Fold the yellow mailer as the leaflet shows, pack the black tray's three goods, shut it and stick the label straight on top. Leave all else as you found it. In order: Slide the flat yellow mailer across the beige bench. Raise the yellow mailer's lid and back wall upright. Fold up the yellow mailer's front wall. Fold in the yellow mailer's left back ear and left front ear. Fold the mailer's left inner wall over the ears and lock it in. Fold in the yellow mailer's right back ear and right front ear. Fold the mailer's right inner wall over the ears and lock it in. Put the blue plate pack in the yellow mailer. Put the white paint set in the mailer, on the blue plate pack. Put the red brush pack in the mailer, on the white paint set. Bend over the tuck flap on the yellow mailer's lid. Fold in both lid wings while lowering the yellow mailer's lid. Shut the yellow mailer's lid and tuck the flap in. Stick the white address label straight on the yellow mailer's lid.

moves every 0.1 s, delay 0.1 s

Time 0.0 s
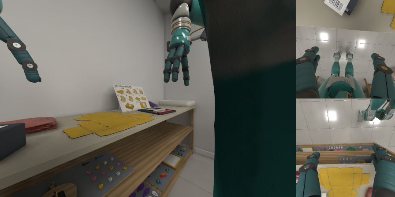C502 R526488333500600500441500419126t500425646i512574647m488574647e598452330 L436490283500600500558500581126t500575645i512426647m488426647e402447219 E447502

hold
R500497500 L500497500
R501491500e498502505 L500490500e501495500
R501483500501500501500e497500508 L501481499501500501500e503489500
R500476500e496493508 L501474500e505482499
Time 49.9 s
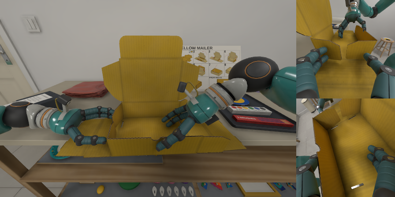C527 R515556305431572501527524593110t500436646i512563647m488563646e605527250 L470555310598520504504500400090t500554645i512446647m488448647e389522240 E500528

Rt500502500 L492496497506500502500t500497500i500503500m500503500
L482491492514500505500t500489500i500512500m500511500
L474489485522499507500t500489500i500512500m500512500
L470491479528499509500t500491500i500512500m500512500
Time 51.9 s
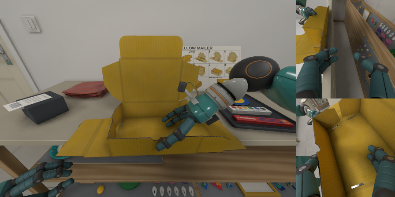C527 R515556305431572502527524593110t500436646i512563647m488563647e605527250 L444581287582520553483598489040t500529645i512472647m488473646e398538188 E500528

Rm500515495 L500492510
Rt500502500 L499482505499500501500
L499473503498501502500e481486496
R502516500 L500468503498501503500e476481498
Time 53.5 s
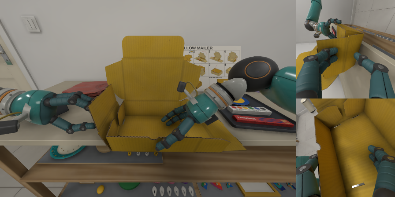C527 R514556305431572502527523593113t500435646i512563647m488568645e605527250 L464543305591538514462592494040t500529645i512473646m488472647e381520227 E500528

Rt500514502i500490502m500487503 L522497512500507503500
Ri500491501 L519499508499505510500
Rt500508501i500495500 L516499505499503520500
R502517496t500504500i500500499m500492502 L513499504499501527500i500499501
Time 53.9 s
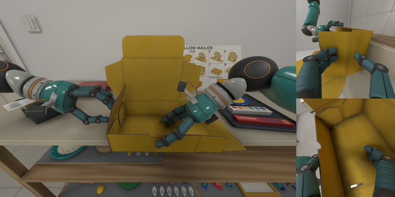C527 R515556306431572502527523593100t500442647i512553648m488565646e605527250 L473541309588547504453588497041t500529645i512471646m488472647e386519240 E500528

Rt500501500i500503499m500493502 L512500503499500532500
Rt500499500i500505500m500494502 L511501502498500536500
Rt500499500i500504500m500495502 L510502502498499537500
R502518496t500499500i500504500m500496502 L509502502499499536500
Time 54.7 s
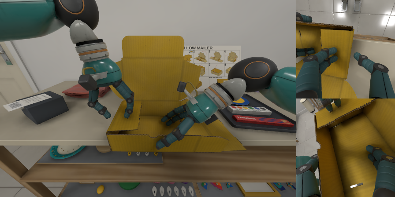C527 R515557306431572503527523594106t500439646i512559647m488565645e605527250 L479543310516599501401516495041t500529645i512470647m488472647e404494276 E500528

Ri500501500 L501514501500500509500
Rm500498502 L500517500499500504500
L499517499
L497517499
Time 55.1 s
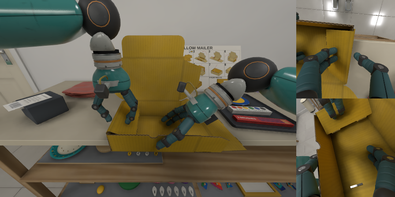C527 R515557306431572502527523594107t500438645i512560647m488565645e605527250 L479548310500600500400500495041t500529645i512471647m488472646e411493280 E500528

L496517498i500501500
L496516498
L496515498
L496513498500500500500t500497500m500500501
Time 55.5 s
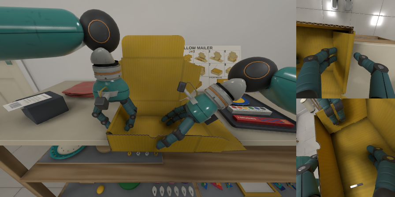C527 R515557306431572502527523594107t500438645i512560647m488565645e605527250 L478554309500600500400500495041t500529645i512471647m488471646e410496278 E500528

Lt500496500
L499504500m500501500
L500502501t500496500m500501499
Lt500496500
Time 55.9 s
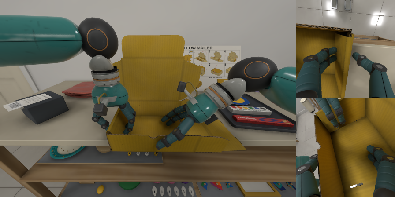C527 R515557306431572502527523594107t500438645i512560647m488565645e605527250 L477556308500600500400500495038t500526645i512471647m488470647e410498277 E500528

Lt500496501
Lt500496500
Lt500496500m500500501
Lt500495500m500500501
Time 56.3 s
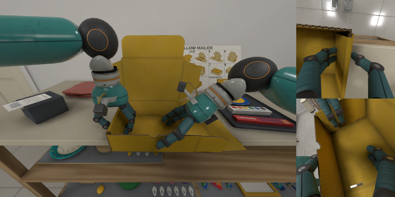C527 R515557306431572502527523594107t500438645i512560647m488565645e605527250 L477557308500600500400500495033t500521645i512471647m488470646e410498277 E500528

Lt500495500m500501500
Lt500495500m500500499
Lt500495500
Lt500495500
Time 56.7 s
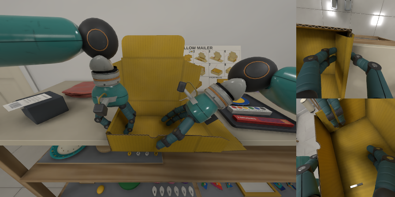C527 R515557306431572502527523594107t500438645i512560647m488565645e605527250 L477557308500600500400500495028t500516645i512471647m488470647e410498277 E500528

Lt500499500m500501500
Lt500489494i500511497m500510498
Lt500478487i500521493m500520495
Lt500471482i500527490m500525492
L500498501i500522493m500519494
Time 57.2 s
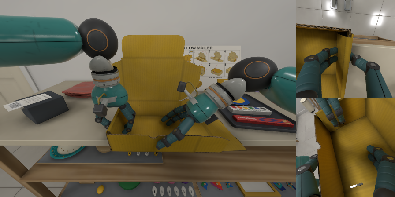C527 R515557306431572502527523593107t500438645i512560647m488565645e605527250 L477557308500600500400500495018t500511644i512476646m488475645e409498277 E500528

L500496501t500473484m500518495
L501495502t500475485i500516495
R502518496 L500494502i500515495m500513496
L499494502t500476486i500517494m500515495
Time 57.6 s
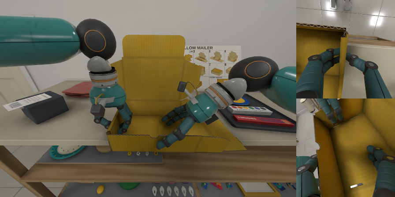C527 R515556306431572503527523594108t500438645i512560647m488565645e605527250 L476557308500600500400500495004t500504642i512484644m488483644e409498277 E500528

L498496502t500476485i500518493m500517494
L497497502i500520492m500518493
L496497501
hold
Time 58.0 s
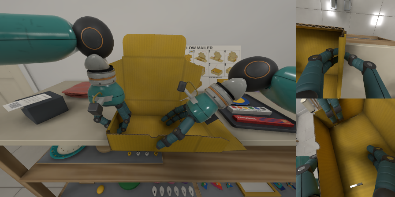C527 R515556306431572502527523594108t500437645i512560647m488564645e605527250 L475556308500600500400501496003t500503643i512483645m488482645e407497276 E500528

Lt500477485i500522491m500520492
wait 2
R502512496493500500500t500500501i500501500 L498500501t500482489i500518494m500517494
R501505497496500501500t500499501i500502500m500500502 L499502501t500487493i500513496m500512496
R500495500499497504500t500497500i500504500m500500501 L499502501t500491495i500510497m500509497
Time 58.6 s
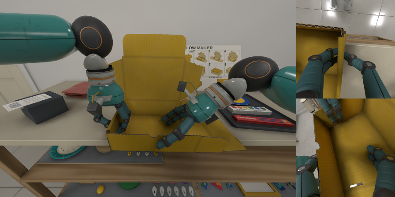C527 R515556305431572503527522594108t500437645i512560647m488565646e605527250 L475556308501600500400501496004t500502643i512482646m488481645e407497276 E500528

R498485504503494508500t500497500i500504500 L500503500t500492496i500508498m500507498
R494479507507492513500 L501503499t500494497i500507498m500505499
R489479507509490516500 Lt500494497i500506498m500504499
R482481508510490518500 Lt500495498i500505499
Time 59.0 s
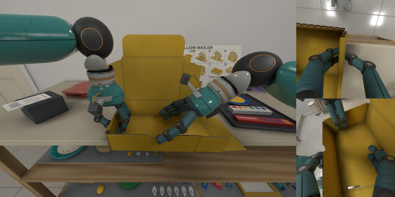C527 R514551306425566501519519596113t500435645i512564647m488565647e605527250 L475556308500600501400500495005t500504644i512482646m488481645e407497276 E500528

R474483508509491520500 Lt500496498m500503499
R466488506507494521500 Li500504499
R459492505506497520500 Lt500495498i500505499m500504499
R455496503504498517500
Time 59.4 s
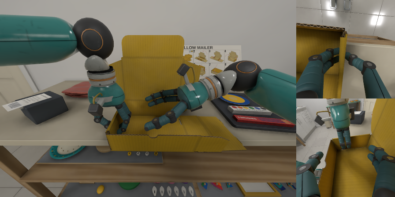C527 R504542309410543497501509600114t500434646i512565647m488565647e595533250 L475557308500600500400500495006t500504644i512482646m488481646e407498276 E500528

R454499502502499514500
R460503501502500510500
R468507500501500506500
R479511500
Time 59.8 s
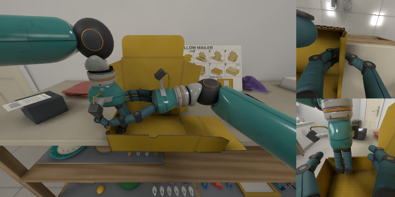C527 R482540310402518496496502600114t500434646i512565647m488565647e579539250 L475557308500600500400500495006t500504644i512482646m488481646e408498276 E500528

R487513499499500501500
R494514498498501500500
R498515498497501499500
R500518497496500499500
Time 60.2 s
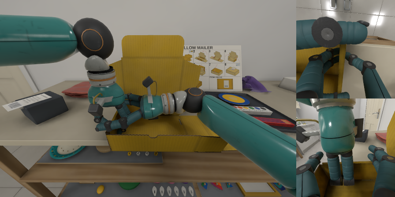C527 R475543310401515496496502600114t500434646i512565647m488565646e573540250 L475557308500600500400500495006t500504645i512482646m488481646e408498276 E500528

R501520497495500499500
hold
hold
R502518499m500497502
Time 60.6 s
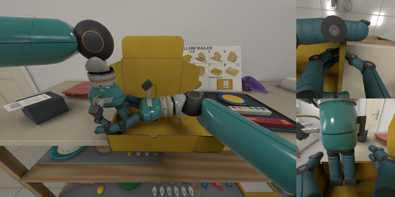C527 R474545310401514497497499600115t500434646i512565647m488567645e572541249 L475557308500600500400500495006t500504644i512482646m488481646e408498276 E500528

Rm500496502
Rm500495502
Rm500494502 L500501501
hold
Rm500493502
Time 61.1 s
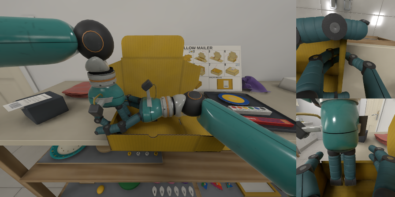C527 R474545310401514497497497600115t500434646i512565647m488567646e573541249 L475557308500600500400500495006t500504644i512482646m488481646e407498276 E500528

hold
Rm500492502 Lt500496498m500503499
R501511502491500498500 Lt500498500i500502500m500501500
R501504506492501498500 Lt500501500i500499500m500499500
R506496509493502499500 Lt500502500i500498500m500498500
R512488510495502500500 L499499501t500499500i500500499m500501500
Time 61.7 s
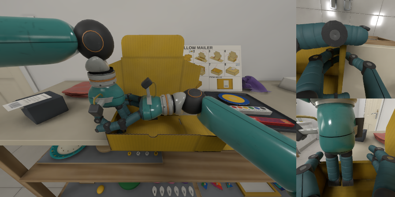C527 R475544311401516499498499600112t500434646i512565647m488561647e573540250 L475557308500600500400500495008t500505645i512481647m488480646e408498276 E500528

R522484509497502501500 L500493501t500501500i500499500m500499500
R532486504t500502500i500498500m500499499 L502486499t500504500i500496500m500496500
R541493501499501500500t500510500i500490500m500493499 L502481499t500523499i500487500m500484500
R547497499499501499500t500512500i500489500m500499499 L502478499t500531499i500479500m500478500
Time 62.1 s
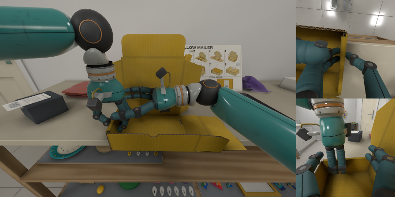C527 R486538314401516501501502600109t500435646i512564647m488558648e579539250 L475552308500600501400500495013t500508645i512479647m488478646e407496277 E500528

R549500497497500499500t500509500i500496500m500497499 L502478500499499500500t500533500i500474500m500473500
R550500497496500499500t500501500i500496500m500498500 L503479500499497499500t500529500i500473500m500472500
R550501496496500498500m500497500 L505482501498492497500t500520501m500481500
R549502495496500497500t500500499 L507486502496486496500i500492499m500492500
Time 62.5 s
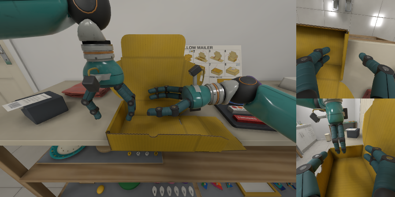C527 R508537314402518501502505600093t500444646i512555647m488554647e592537245 L476542308502600500400502492081t500546645i512450647m488447647e408492278 E500528

R550503497495501497500t500501500i500499500m500498500 L509491503495480494500t500505500i500500499m500501500
R549505498494501497500t500511500i500492500m500491500 L511494504494475492500i500502500m500505500
R548507501493501496500t500502501i500499500m500499500 L511497505493471490500
R547510504492502496500t500499500m500502500 L512498505493469490500
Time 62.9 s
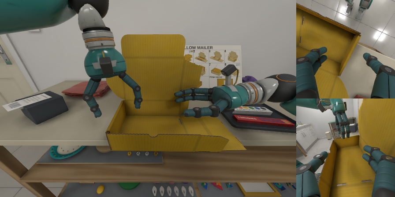C527 R527538313403522501504512599089t500446646i512552647m488551647e604534240 L480538309511599495407508465092t500554646i512446646m488444647e409492279 E500528

R545513508490502496500t500496500 L513499504493468490500
R543516511489503496500 L513498504493468490500
R536517518489504497500 L512501504493469489500
R528516524490505497500 L512506504493470489500
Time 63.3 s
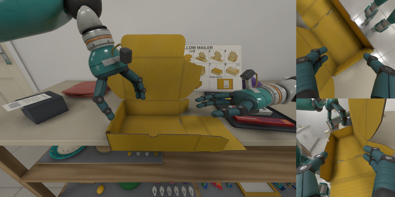C527 R550544317404529502510527596090t500446646i512552647m488553647e611528241 L487536312531595495441515421090t500554646i512447647m488447647e408497276 E500528

R516514530493507498500 L513513503492470489500
R506513536495508499500 L513519501492472489500
R498511540496509500500 L511525500494477490500
R493509541497509500500 L510529500495482492500
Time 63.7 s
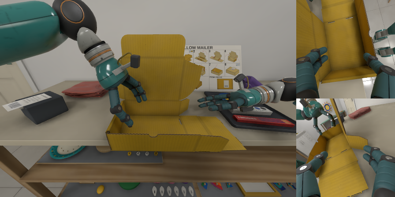C527 R556550332405531509520537591090t500446646i512552647m488553647e608524251 L493543313547588501483511402090t500554646i512447647m488447647e406506271 E500528

R492507532499507500500 L509529500496488495500
R495504521500505500500 L508526500498494497500e503513492
R498503511 L506523499
L504520498
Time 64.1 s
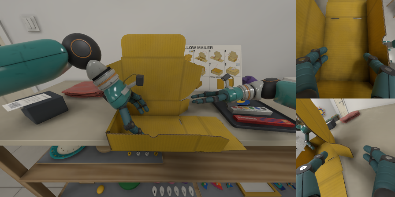C527 R553552344406531517528538588090t500446646i512552647m488553647e600521261 L497554313553585505499507400090t500554646i512447647m488447647e408515266 E500528

R500501500500501500500 L502516498500500500500
R500500500 L502513498
R500500500 L501511499
L500512498
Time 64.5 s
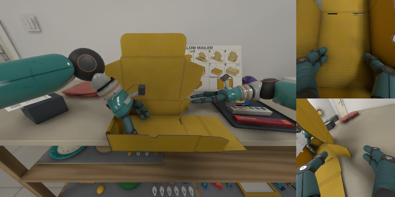C527 R553552345407531518529538588090t500446646i512552647m488553647e600521261 L498560313554584505499507400091t500554645i512447647m488447647e409518264 E500528

L500513498
hold
hold
Lt500500501
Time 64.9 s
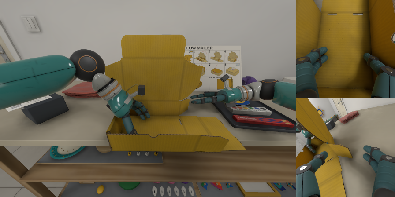C527 R553553345407531518529539588090t500446646i512552647m488553647e600521262 L498560313554584504499505400091t500554645i512447647m488446646e409518264 E500528

hold
hold
Lm500502501
R501498501
Lt500500502
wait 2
